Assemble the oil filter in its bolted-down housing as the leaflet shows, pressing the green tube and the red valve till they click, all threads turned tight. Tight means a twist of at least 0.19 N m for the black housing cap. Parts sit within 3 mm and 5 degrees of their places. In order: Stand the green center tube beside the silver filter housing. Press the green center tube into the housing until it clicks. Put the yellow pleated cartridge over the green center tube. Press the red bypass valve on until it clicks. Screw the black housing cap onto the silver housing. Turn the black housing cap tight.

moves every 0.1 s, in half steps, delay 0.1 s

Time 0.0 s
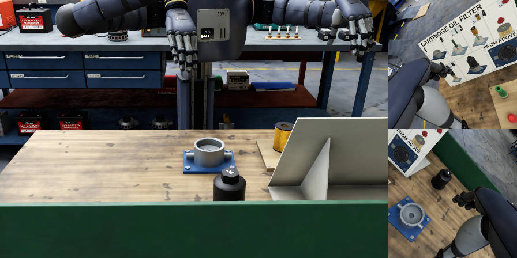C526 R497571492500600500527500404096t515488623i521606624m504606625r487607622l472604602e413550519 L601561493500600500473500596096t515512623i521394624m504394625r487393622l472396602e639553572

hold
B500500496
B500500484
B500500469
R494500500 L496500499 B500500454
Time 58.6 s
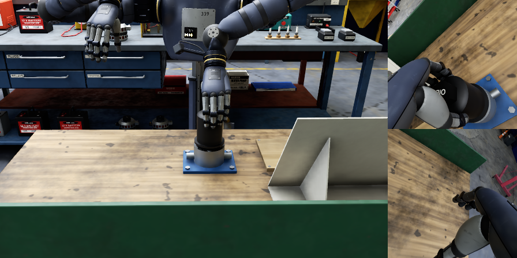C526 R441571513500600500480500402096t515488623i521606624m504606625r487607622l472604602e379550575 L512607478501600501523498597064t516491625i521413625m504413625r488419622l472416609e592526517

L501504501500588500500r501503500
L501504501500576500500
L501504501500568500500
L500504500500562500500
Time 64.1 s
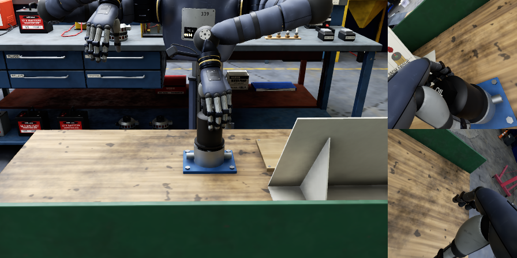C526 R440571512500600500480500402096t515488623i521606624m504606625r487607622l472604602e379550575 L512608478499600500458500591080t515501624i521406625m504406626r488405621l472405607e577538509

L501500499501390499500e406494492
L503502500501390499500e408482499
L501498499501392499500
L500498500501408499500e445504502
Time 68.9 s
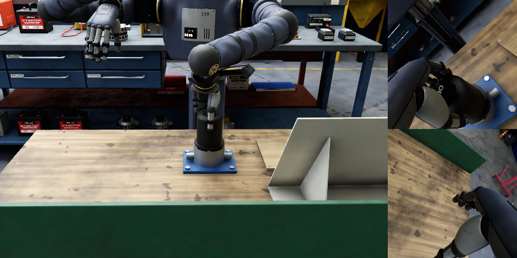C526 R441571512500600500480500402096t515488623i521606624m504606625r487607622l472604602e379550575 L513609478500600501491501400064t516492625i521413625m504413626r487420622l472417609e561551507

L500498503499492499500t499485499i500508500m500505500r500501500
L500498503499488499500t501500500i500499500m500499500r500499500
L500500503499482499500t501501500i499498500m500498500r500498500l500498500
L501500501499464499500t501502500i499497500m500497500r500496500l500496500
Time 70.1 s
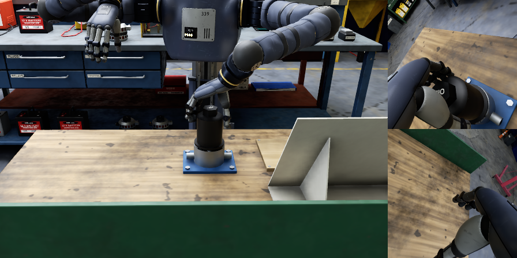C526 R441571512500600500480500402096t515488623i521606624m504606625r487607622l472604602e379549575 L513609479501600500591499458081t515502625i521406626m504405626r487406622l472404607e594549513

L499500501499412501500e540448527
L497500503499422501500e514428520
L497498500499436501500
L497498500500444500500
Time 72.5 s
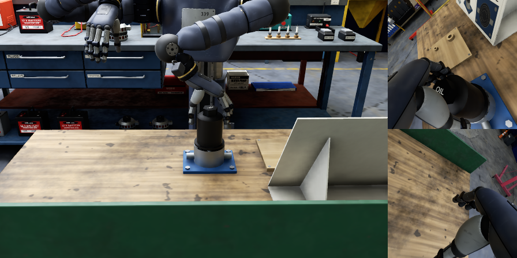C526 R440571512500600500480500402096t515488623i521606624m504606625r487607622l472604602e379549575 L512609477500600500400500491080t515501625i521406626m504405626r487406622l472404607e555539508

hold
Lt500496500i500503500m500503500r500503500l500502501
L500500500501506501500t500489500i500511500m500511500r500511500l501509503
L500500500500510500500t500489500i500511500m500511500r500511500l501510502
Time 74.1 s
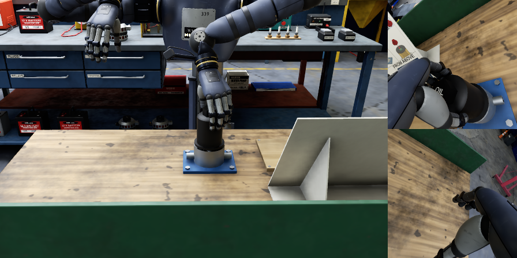C526 R441571512500600500480500402096t515488623i521606624m504606625r487607622l472604602e379549575 L512609478501600500487500599064t515491625i521412625m503412626r487417622l473417609e585528514

L500498503501602501500e581504529
L500500503501598501500
L500500503500584500500e537488522
L500500503500566500500
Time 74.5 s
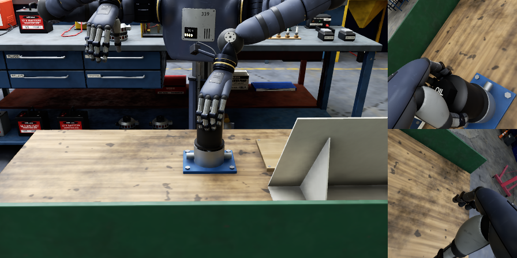C526 R441571512500600500480500402096t515488623i521606624m504606625r487607622l472604602e379549575 L512609479500600500557499582064t515491624i521412625m503412625r487417622l473417609e598528519

L499500504500556500500
L499498501501554501500t501466493i500521498r500505499
L499498501501556501500e521542497
L499498501500558500500
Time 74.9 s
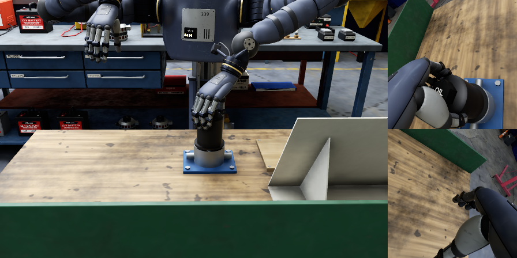C526 R441571512500600500480500402096t515488623i521606624m504606625r487607622l472604602e379549575 L513609479500600500586500551064t514491624i521413625m503412625r487419622l473417609e602531520

L500498503500558500500
L500498503500562500500
L500498503500572500500
L500498503500582500500e469548478
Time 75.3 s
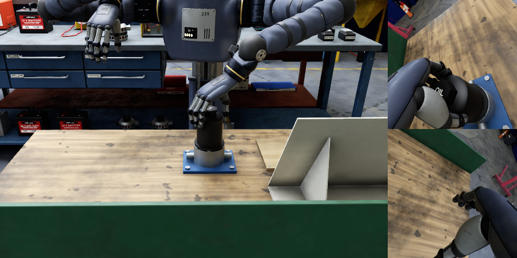C526 R441571512500600500480500402096t515488623i521606624m504606625r487607622l472604602e379549575 L513609479500600500599500516064t514491624i521413625m503412625r487419621l473417609e603541519

L501498501500592500500
L500498500500602500500e426528466
Re503502497 L500498500500606500500
L500498500500608500500e396508470
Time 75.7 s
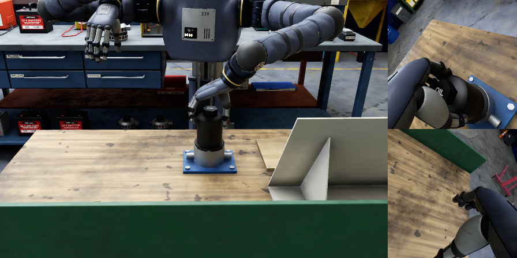C526 R440571512500600500480500402096t515488623i521606624m504606625r487607622l472604602e379549575 L513609478500600500582500443064t514491624i521413625m504412625r487419621l473417609e588551511

L500498500499608499500
L500498500499606499500t503465493i499519498m501512498r501502500
L500498500499594499500e410498490
L499498501500576497500
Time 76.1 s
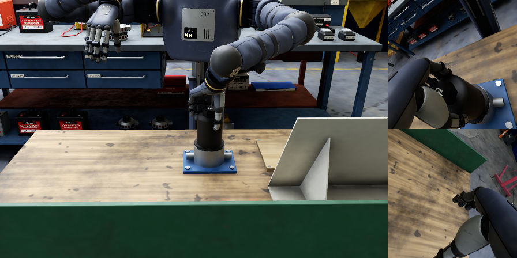C526 R440572512500600500480500402096t515488623i521606624m504606625r487607622l472604602e379550575 L513609478499600500527500404064t515492624i522413625m504413626r487419621l473417609e571552507

L500498503500546497500
L501498501500520497500
Lt500464493r500499500
L501498501499500499500
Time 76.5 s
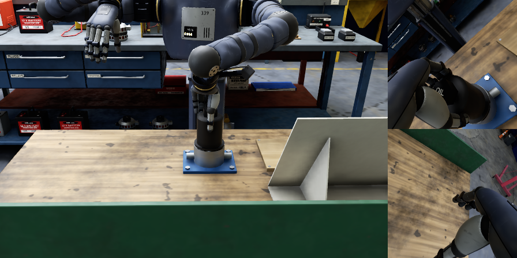C526 R440572512500600500480500402096t515488623i521606624m504606625r487607622l472604602e379549575 L513609478500600501490501401064t517492624i521413625m504413625r488420621l473417609e561552507

Lr500501500
Lt500468495i499517499m501510499r500503500
L500498503499498499500t500485499i499508500m500505500r500501500
L500498503499494499500t500501500i500499500m500499500r500499500
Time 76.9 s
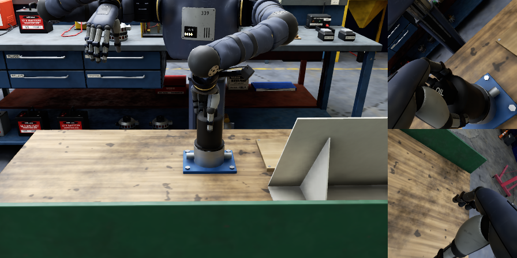C526 R440571512500600500480500402096t515488623i521606624m504606625r487607622l472604602e379549575 L513609478499600500490500400064t516492624i522413625m504413626r487420622l473417609e561552507

L501498501499488499500t500501500i500498500m500498500r500497500l500498500
L501498501499484499500t500502500i500497500m500497500r500496500l500497500
Re500502500 L501498501499470499500t500502500i500496500m500496500r500495500e521494500
L501500501500450500500t500509500i500492500m500492500r500488500l500490498
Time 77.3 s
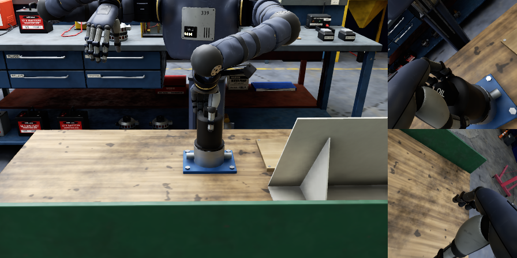C526 R440571512500600500480500402096t515488623i521606624m504606625r487607622l472604602e379549575 L513609478500600500504500400072t516497624i522410625m504410626r487415622l473414609e565551507

L504500501500428500500i500496500m500495500
L504500501500410500500t500503500m500499500e589498512
L503500503500400500500i499501500l500498499
L500498503500396500500t499497500e602486526
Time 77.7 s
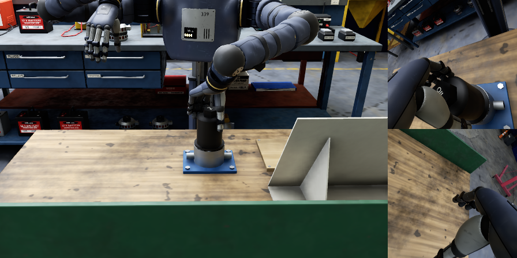C526 R441571512500600500480500402096t515488623i521606624m504606625r487607622l472604602e379549575 L513609478501600500561500421082t516502624i521406625m504406626r487405622l473406607e581551509

L499500504499396501500
L499498501499398501500
L499500501499404501500e572470534
L499500501499410501500
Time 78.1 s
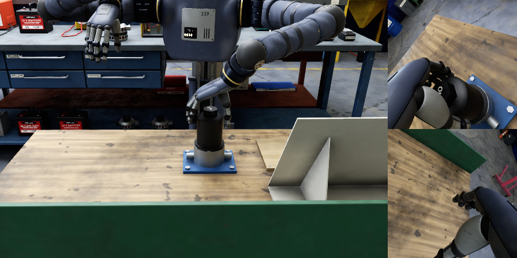C526 R441571512500600500480500402096t515488623i521606624m504606625r487607622l472604602e379549575 L513609479501600500599499483080t515501624i521406625m504406626r487405622l473406607e599547516

L497498500499418501500e530444524
L496498502499430501500e507432517
L497498500499440501500
L499500501500444500500
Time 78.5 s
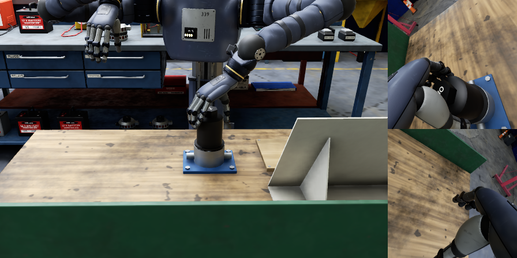C526 R440571512500600500480500402096t515488623i521606624m504606625r487607622l472604602e379549575 L513609479500600500595500531080t515501624i521406625m504406626r487405622l473406607e603537519

L499500501500446500500e483458504
L499500501500446500500e496494499
L497500500500444500500e504526493
L499500499500442500500e502544489
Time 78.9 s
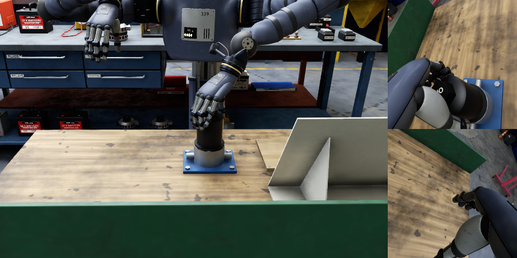C526 R440571512500600500480500402096t515488623i521606624m504606625r487607622l472604602e379549575 L512609479500600500575500566080t515501624i521406625m504406626r487405622l473406607e600529520

L500500497500426500500e487554481
L498500496500408500500
L496498496500400500500
L496498499499398499500e417498467
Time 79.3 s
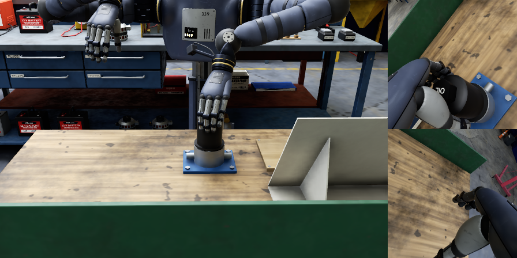C526 R441571512500600500480500402096t515488623i521606624m504606625r487607622l472604602e379549575 L512609479500600501517499599080t515501624i521406625m504406626r487405622l473406607e594538514

L497500497499398499500
L500502497501398499500e399494475
L501502499501396499500
L501498499500396497500e411508486
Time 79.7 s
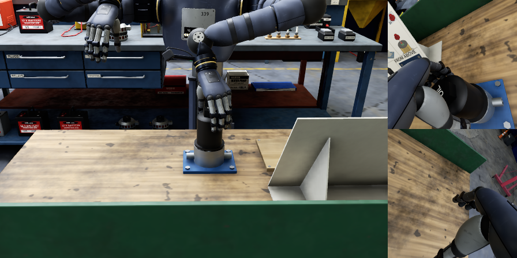C526 R440571512500600500480500402096t515488623i521606624m504606625r487607622l472604602e379549575 L512609478499600500445500583080t515501624i521406625m504406626r487405622l473406607e575538509

L500500500501398499500e416500492
L500502500501400499500e419480501
L501500499501414499500e434486503
L501498499500432500500
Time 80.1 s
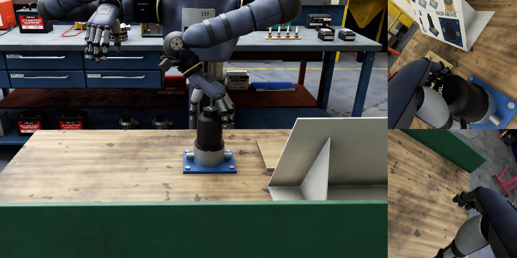C526 R440571512500600500480500402096t515488623i521606624m504606625r487607622l472604602e379549575 L512609478500600500404500527080t515501624i521406625m504406626r487405622l473406607e559537508

L503498500500460500500
hold
L500500500
hold
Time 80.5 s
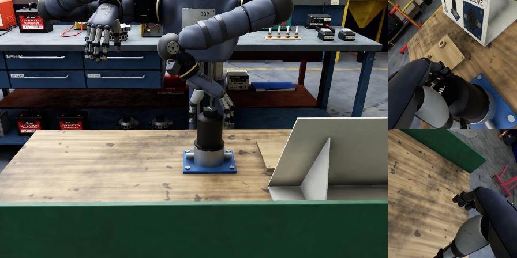C526 R441571512500600500480500402096t515488623i521606624m504606625r487607622l472604602e379549575 L512609478500600500400500509080t515501624i521406625m504406626r487405622l473406607e557538508

Lt500497500i500503500m500503500r500503500l500504502
L500500500500504500500t500488500i500512500m500511500r500512500l500512502
L500500500500508500500i500512500m500511500r500512500l500512501
L500500500500510500500t500489500i500499500m500503500r500511500l500504500
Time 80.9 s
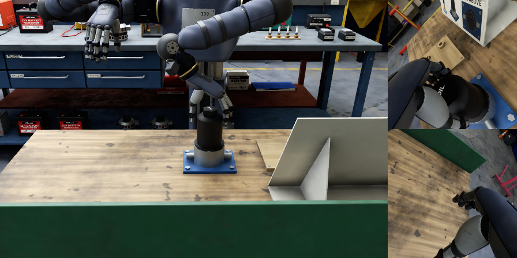C526 R440571512500600500480500402096t515488623i521606624m504606625r487607622l472604602e379549575 L512609477500600500401500512067t515494624i521412625m504412626r487415622l473418610e557538508

L499500501500514500500t500491500i500504500m500502499r500501500l499497500
L497500500500534500500t501478498i500512500m500505499
L499500501500556500500t501466494i500520498m501510498e529476504
L499500501501578501500t502468495i500520499m501511499
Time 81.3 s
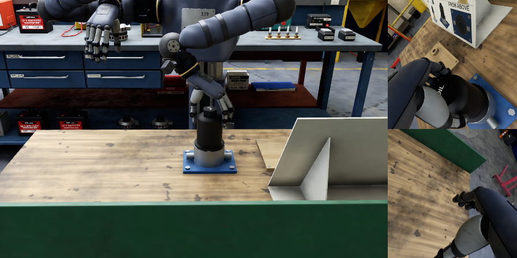C526 R440571512500600500480500402096t515488623i521606624m504606625r487607622l472604602e379549575 L512609478500600500405500530065t515491624i521411625m503411626r487417622l472415609e559537508

L499500501501594501500t502466494i500523498m501514498r500503500l500503500
L500500503500602500500e569476510
L500500503499604501500i499522498
L499500501500602500500t503466493r500504499e586486517
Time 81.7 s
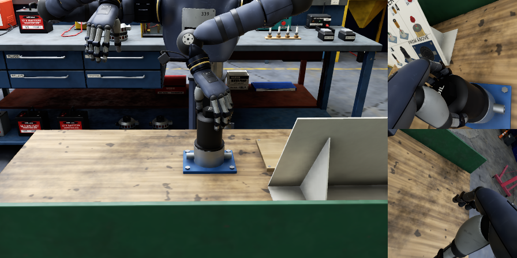C526 R440571512500600500480500402096t515488623i521606624m504606625r487607622l472604602e379549575 L512609478500600500455500589064t515491625i521412625m504412625r487418622l472418610e575531511

L499500504500602500500
L499500504501604501500e591498527
L499500504501604501500
L499500504500596500500e567502527
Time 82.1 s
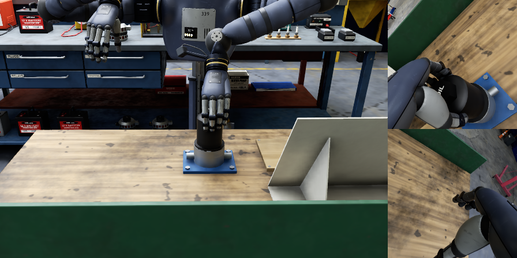C526 R441571512500600500480500402096t515488623i521606624m504606625r487607622l472604602e379549575 L512610479501600500529499596064t515491625i521412625m504412625r487419621l472418610e593531516

L499500504500586500500e544490523
L499500504501576501500e524482518
L499500504501566501500
L499500504501560501500
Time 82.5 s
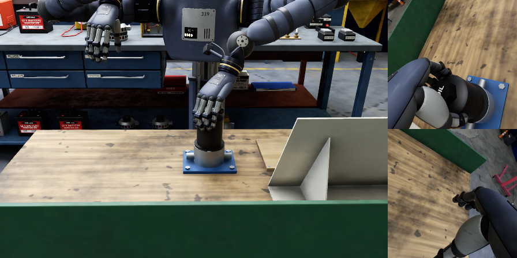C526 R441572512500600500480500402096t515488623i521606624m504606625r487607622l472604602e379549575 L513610479501600500577500564064t515491624i521412625m504412625r487419621l472418610e600528520

L497500503500556500500e518538497
L499500504500558500500
L500500503501562501500
L499500504503566500500
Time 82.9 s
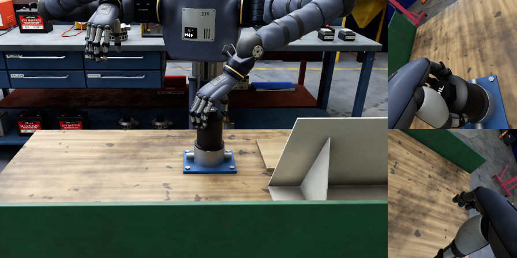C526 R441571512500600500480500402096t515488623i521606624m504606625r487607622l472604602e379549575 L513610479500600499595500532064t515491624i521413625m504412625r487419621l472418610e603535520

L499500504501572499500
L500500503500586500500
L500500503500596500500e440536468
L500500503501602499500
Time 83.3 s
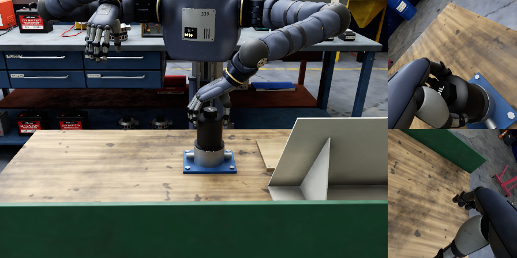C526 R441571512500600500480500402096t515488623i521606624m504606625r487607622l472604602e379550575 L513610478500600499594500467064t515491624i521413625m504412625r487419621l472418610e597549514

L500500503501602499500
L500500503501596499500t500464493r501503500e409514470
L502500504501590499500t497464493r501501501
L502500504501584499500t492464492r501499501e415500484
